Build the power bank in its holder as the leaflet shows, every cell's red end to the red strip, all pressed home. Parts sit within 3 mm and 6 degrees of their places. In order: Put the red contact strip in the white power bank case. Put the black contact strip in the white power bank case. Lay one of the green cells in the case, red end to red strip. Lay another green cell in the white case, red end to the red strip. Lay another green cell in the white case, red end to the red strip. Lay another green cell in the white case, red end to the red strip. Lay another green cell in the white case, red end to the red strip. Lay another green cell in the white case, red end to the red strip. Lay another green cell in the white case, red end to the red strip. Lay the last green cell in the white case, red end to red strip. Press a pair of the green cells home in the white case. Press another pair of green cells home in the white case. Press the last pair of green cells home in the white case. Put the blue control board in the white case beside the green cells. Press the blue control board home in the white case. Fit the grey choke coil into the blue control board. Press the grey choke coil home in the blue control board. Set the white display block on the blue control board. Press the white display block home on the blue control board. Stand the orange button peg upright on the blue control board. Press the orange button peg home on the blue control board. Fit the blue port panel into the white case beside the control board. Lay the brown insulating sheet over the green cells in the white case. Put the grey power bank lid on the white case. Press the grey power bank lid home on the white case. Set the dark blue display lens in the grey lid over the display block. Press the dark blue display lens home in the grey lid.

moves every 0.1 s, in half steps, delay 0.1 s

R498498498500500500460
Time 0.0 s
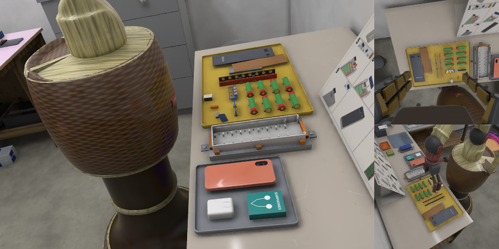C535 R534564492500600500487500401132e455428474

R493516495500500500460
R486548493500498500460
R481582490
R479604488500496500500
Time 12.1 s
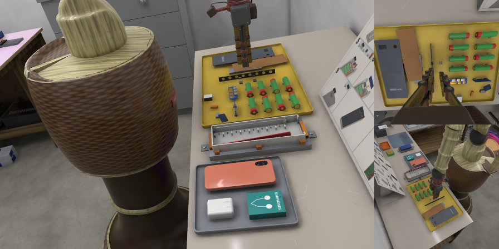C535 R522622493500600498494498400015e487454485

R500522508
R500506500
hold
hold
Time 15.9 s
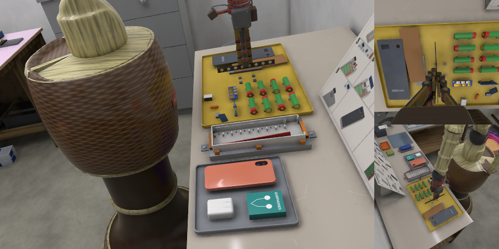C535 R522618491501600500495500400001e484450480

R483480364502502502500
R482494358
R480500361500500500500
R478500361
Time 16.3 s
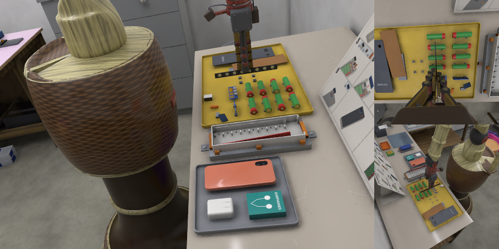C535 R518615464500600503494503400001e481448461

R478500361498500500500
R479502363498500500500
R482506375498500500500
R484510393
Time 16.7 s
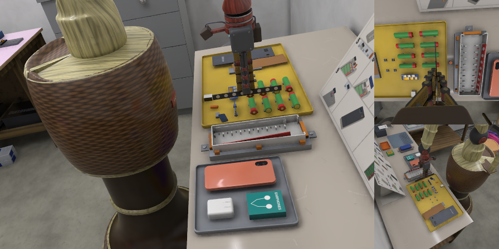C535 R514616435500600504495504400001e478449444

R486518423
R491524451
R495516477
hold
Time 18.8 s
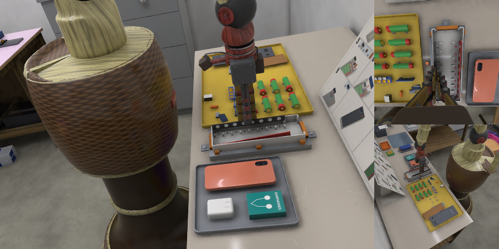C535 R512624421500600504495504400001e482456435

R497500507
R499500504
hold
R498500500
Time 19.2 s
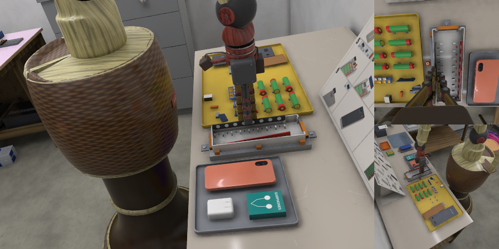C535 R512625422500600504495504400001e482456435

hold
hold
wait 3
R497496503
hold
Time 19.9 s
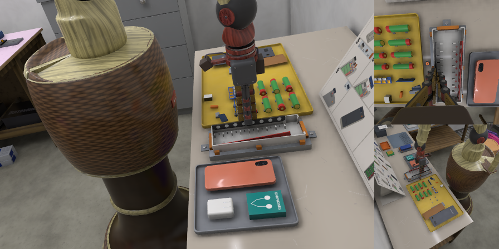C535 R512625422500600504495504400001e482456435

hold
hold
R497498503500502500510
R497498503500502500503
R498492502
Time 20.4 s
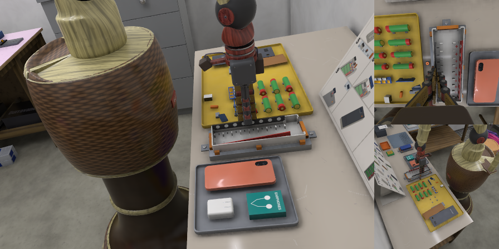C535 R512625422500600504494504400001e482456435

R498486502
R500476510500490500520
R506468525500474500500
R509470539500450500500
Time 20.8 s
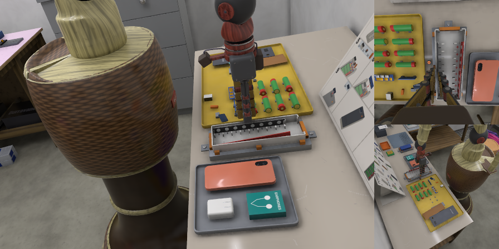C535 R512621424500600504503504400008e480453438

R511482547498426498500
R511492547498410498500
R511498547498406498500
R510498545500406498500
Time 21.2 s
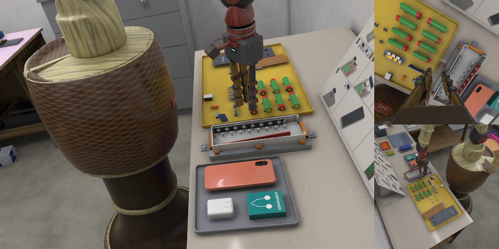C535 R515619434499600501561502421026e481452446

R508500545500408498500
R511504547500408498500
R511510549500410498500
R509518541502430498500
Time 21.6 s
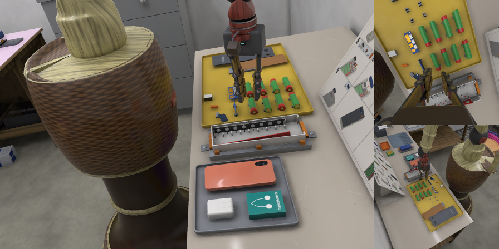C535 R518620444499600500597501477026e483453453

R505528530502462500500
R502526516502486500500
R499514504
hold
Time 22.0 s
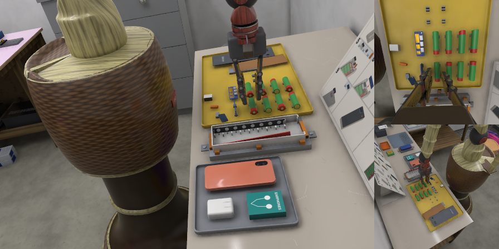C535 R519626448499600500600501495026e488457454

R498496498
hold
hold
hold
R500496498
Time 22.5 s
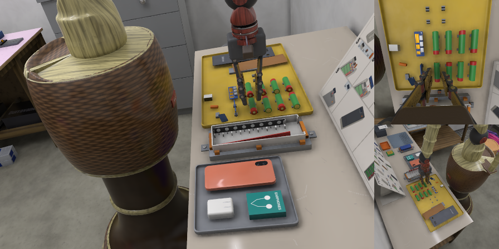C535 R519626448500600501600500495026e488457454

hold
R500496498
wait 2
R498512500
R498524500
R498524500
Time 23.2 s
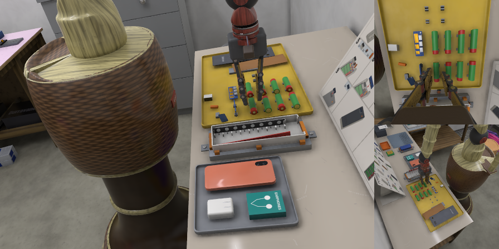C535 R519626448500600501600500495026e488457454

R500516498
R498510498
R496506499
hold
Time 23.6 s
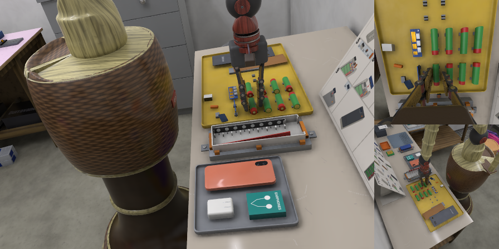C535 R519631448500600501600501495026e492461453

hold
R500496500498500500486
Re522498497
hold
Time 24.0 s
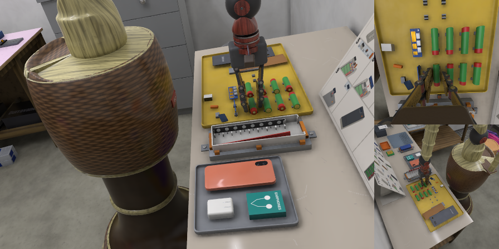C535 R519631448499600500600501495026e493461454

R498498498
hold
hold
hold
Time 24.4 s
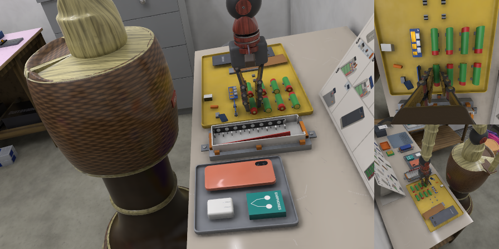C535 R519632448499600500600501495018e493461454

hold
R498498498502500500493
R498498498502500500504
hold
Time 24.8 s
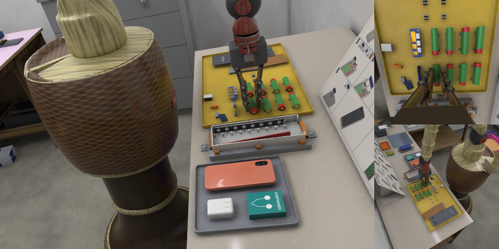C535 R519632448499600500600501495017e493461453

Re511500502
hold
hold
R498498500500500500500
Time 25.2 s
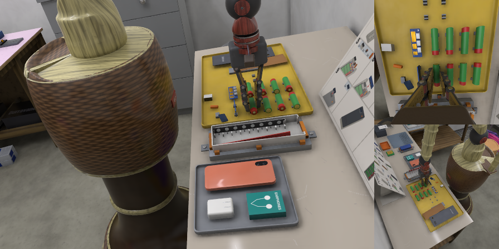C535 R519632448499600500600501495017e493461453

hold
hold
hold
R498486498
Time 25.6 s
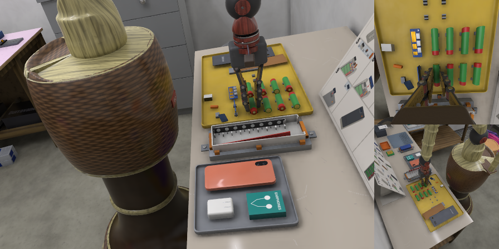C535 R519632448499600500600501495017e493461453

R498472498
R497446497
R491430488501500504500
R466438452501500520500
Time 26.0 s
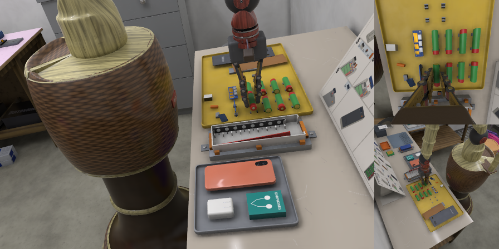C535 R519624448499600500600501495017e486453454

R442460415502500543500
R431484395503500559500
R430496391503502565500
R432506401499500560500
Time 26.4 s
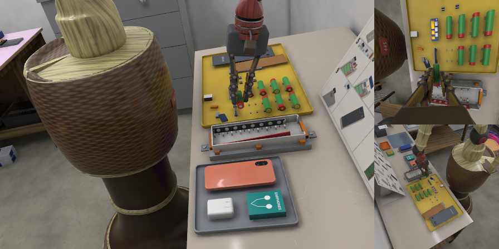C535 R507617431468595504595532495017e491457441

R440510415499498548500
R453516439498498527500
R469522462498500511500
R482516484
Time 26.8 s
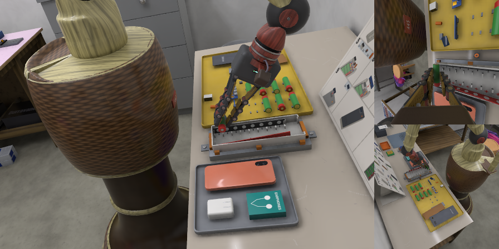C535 R496620415443582505582557496017e497468430

R493504495
R498498500498498500500
hold
hold
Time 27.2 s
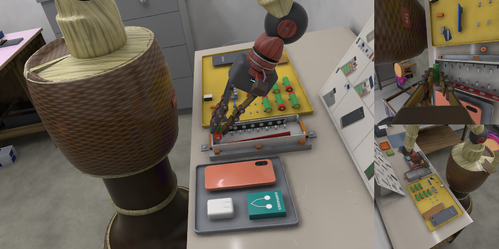C535 R495622414443582504582557496017e497469430

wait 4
R498498502
hold
hold
hold
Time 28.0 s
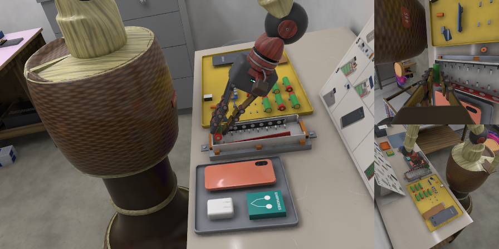C535 R495622414443582504582558496017e497469430

R499504504498500500500
R499512506498498500500
R497516505498498500500
R498514500
R496510501
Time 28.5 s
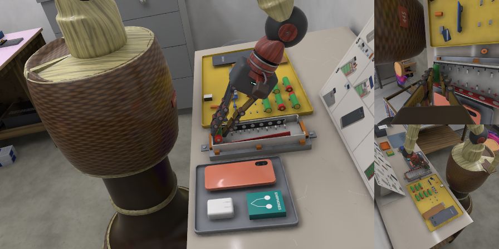C535 R495625414442581502581558496017e499471430

R496506501
R496504501
R498502502500500498510
R498500502500500498507
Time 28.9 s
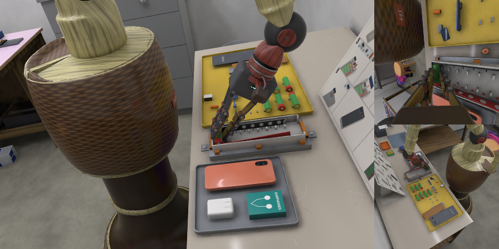C535 R494627414442582502581558496017e500472430

hold
hold
hold
hold
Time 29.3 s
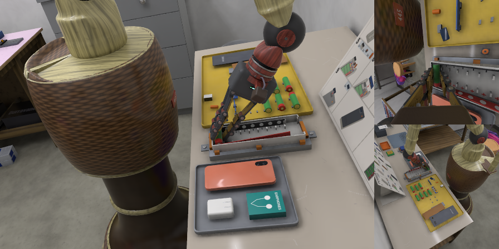C535 R494627414443582502582557495024e500472430

hold
hold
R506484501
R513470503
R513448513500500500503
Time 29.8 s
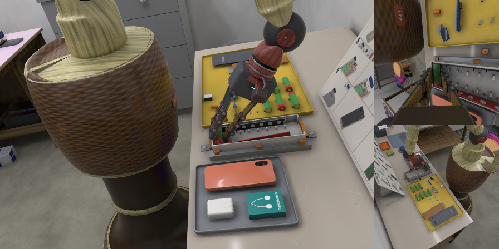C535 R496625414443582502582557496024e499470431

R511436532499500496503
R527450572500500482503
R542476611501500467503
R551496632499500459500
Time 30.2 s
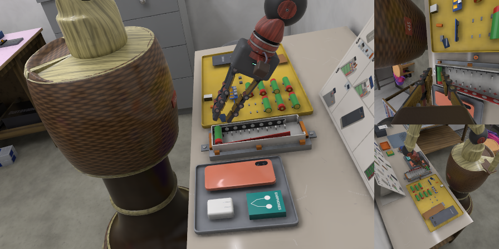C535 R501615425451587502587549495027e493458442

R554504635500500455500
R553506633501502452500
R552508628503502452500
R545514615503500460500
